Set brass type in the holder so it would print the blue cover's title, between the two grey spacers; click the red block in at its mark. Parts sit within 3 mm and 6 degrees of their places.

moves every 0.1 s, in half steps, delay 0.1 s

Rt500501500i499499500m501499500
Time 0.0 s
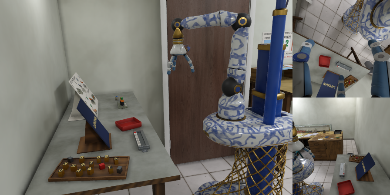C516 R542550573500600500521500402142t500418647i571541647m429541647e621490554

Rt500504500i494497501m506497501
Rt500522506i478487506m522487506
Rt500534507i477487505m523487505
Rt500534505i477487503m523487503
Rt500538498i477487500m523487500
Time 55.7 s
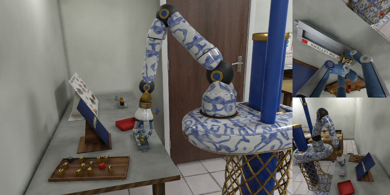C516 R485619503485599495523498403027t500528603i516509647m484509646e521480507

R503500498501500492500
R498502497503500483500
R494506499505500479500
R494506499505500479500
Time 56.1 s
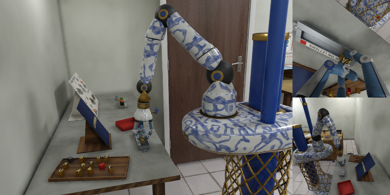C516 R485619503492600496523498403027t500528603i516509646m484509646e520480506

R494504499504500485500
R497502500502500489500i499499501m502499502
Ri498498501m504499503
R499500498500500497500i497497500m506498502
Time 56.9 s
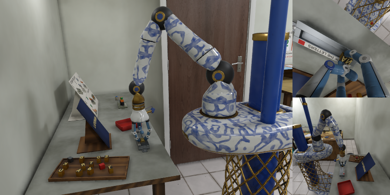C516 R484620502503600498523498403027t500528603i517508648m484508649e516483503

Ri504504500m496505500
Ri506506500m494506500
Ri504503501m492506501
Ri501499501m492505502
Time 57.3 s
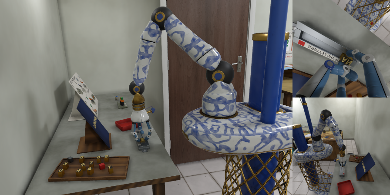C516 R485620503503600499523498403035t500528603i522512647m481512648e516483503

Ri498498501m493501504
Rm498497503
Ri498499500m503493502
Rm503491501
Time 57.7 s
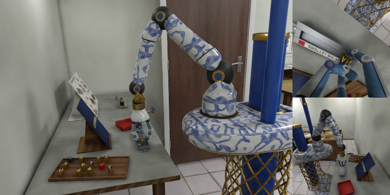C516 R485620502503600498523498403035t500528603i521511648m479512650e516483503

Rm504490500
Rm503493499
Rm501499499
Rm498505498
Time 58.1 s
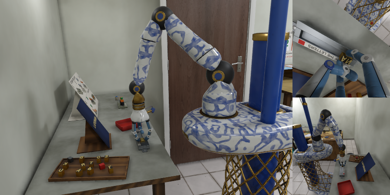C516 R485620502503600498523498403030t500528603i520511648m483504650e516483503

Rm494511499
Rm495513498
Rm494515499
R500498500m495510501
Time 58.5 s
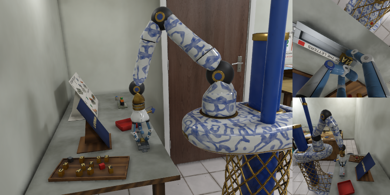C516 R485620503503600498523498403036t500528603i520511648m479517647e516483503

R500488500m499499502
R496476498i501501499m502493500
R485458486500508500500m503492499e518476477
R469444473501518502500m502495498e521470464
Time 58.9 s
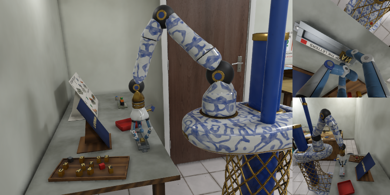C516 R484617502503600499522498403037t500528603i521511648m478516648e517482503

R446432450504534502500i500501499e518472449
R425430431504550502500i500501499e508480438
R413436417502562503500e496492432
R408446413502568503500
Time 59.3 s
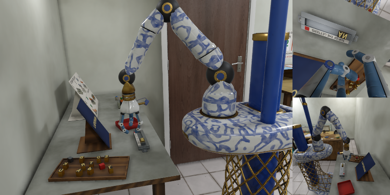C516 R472603491501600500494500400035t500528603i521512647m479512647e521476492

R407462411501570502500
R403478409498572501500
R402500408500574503500
R403520409501572502500
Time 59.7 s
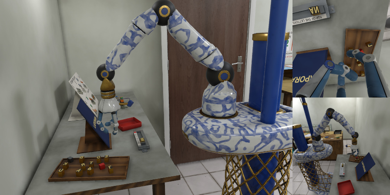C516 R452596472501600500446500416035t500528603i521512646m479512647e515479479

R407544411501566502500
R411560418500560503500
R426564432500548503500
R446556450500532503500
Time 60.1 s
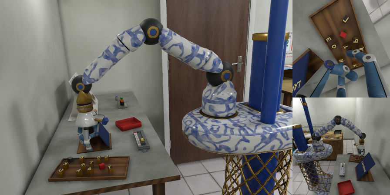C516 R433605454501600500414501449035t500528603i521512646m479512647e502496465

R472546473501518504500
R488534494
R498518501
R500506503498500501500
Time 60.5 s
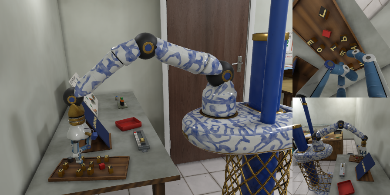C516 R428613449501600501409501459035t500528603i521512646m479512647e496509460

hold
hold
R508510504
R515520504
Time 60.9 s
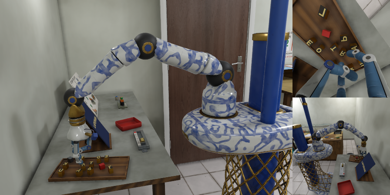C516 R428614449500600500409500459035t500528603i521512646m479512647e496509460

R512526504
R506526501
R501522502
R500516500
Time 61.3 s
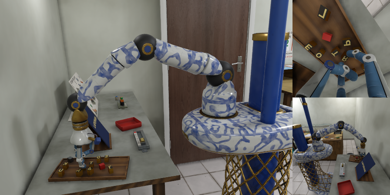C516 R430619449500600500409500459035t500528603i521512646m479512647e496510460

R500510500
R500506500
hold
Ri501501501
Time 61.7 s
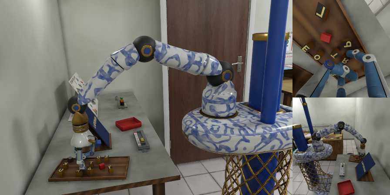C516 R430621449500600500409500459035t500528603i521512646m479512647e495512460

Ri502502501
hold
hold
Ri493496500m506496500
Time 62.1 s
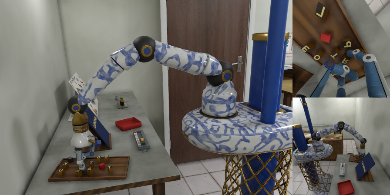C516 R430621449500600500409500459036t500528603i522513647m479512647e495512460

Ri489494500
Ri490494499
Ri495497499
Ri496498497m506499498
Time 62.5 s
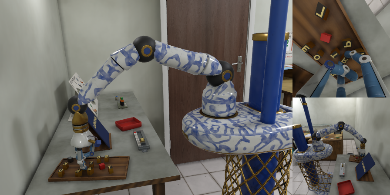C516 R430621449500600500409500459028t500528603i516509648m482509648e495512460

Ri495498496m509499497
Ri494499495m511498496
Ri493500495m513498495
Ri492502496m514498494
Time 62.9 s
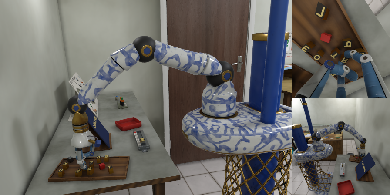C516 R430621449500600500409500459027t500528603i517508646m484509647e495512460

Ri490502497
hold
hold
R500488500
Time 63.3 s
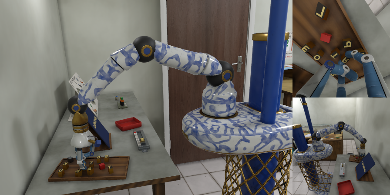C516 R430621449500600500409500459028t500528603i518511646m486509646e495512460

R501476502
R507456507498494501500
R516442520500486500500
R538430544500472500500
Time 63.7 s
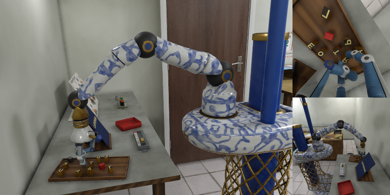C516 R431615450499600500410499456028t500528603i518511646m486508646e497508461

R557428565499458498500
R570432580500448497500
R575442584500442497500
R578456587500438497500
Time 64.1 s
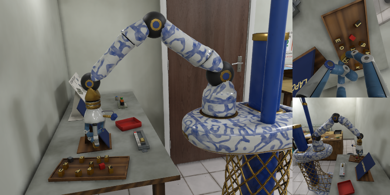C516 R443601464499600500428499431028t500528603i518511646m486508646e505491470

R580470590500434497500
R582486594500432497500
R584500593500432500500
R583518591499436506500
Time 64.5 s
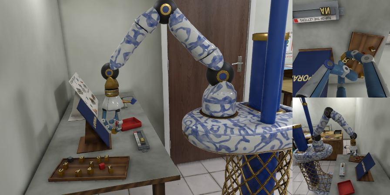C516 R459596483499600500467499406028t500528603i518511647m486508646e517478483

R581532588496438512500
R578548584495442518500
R575558579496448522500
R562558564497462519500
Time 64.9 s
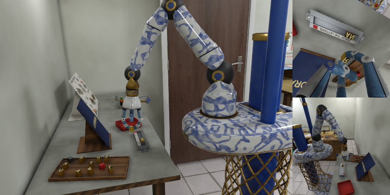C516 R475604501489599496510497401028t500528603i518511647m486508646e526473499

R544550545499474513500
R523540523500486507500
R508530509501492502500
R501516502
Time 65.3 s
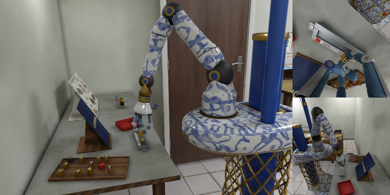C516 R483614509481598492527498404028t500528603i518511647m486508646e528478514

hold
hold
hold
R500506497503494500500
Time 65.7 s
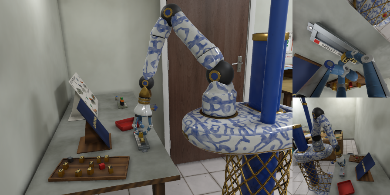C516 R483615509482598493528498404028t500528603i518511647m486508646e527479514

R501512492504488502500
R501514492
R501510494
R500506497
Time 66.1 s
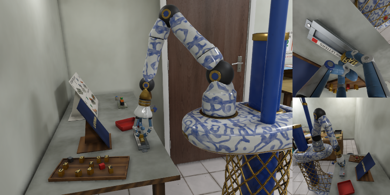C516 R483618508481598493533500406028t500528603i518511647m486508646e525480513

R502502496
R505502497
R506500498500500497500
R502502499503500491500
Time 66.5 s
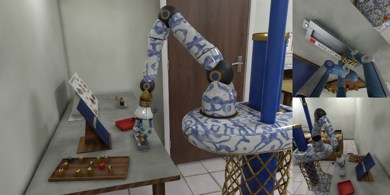C516 R484618508481598493533500406028t500528603i518511647m486508646e524481513

R496502501504500485500
R494504499503500481500
R494506499503500481500
R494504499503500483500
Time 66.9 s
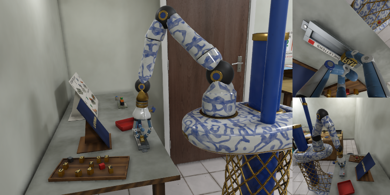C516 R483619507492600495533498405028t500528603i518511647m486508646e521482509

R496502498504500488500
R497500500503500493500
hold
hold
